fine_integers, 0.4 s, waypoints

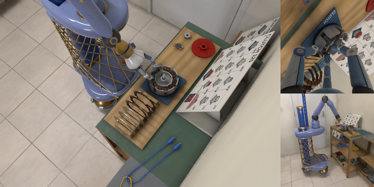R 531 -110 913, 58 22 -78, 73 28 62, 30, tips 0 -25 147, 19 11 147, -19 11 147. Base. Camera 859 -518 1838, -29 29 -91, 78 63 -5
53070,-10990,91293,15005,21905,7648,3031,0,-2522,14686,1944,1088,14695,-1903,1097,14720,0,0,0

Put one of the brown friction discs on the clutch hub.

50462,-13764,93757,13409,21421,8238,2246,0,-2126,14708,1596,959,14661,-1581,892,14689,4,6,4
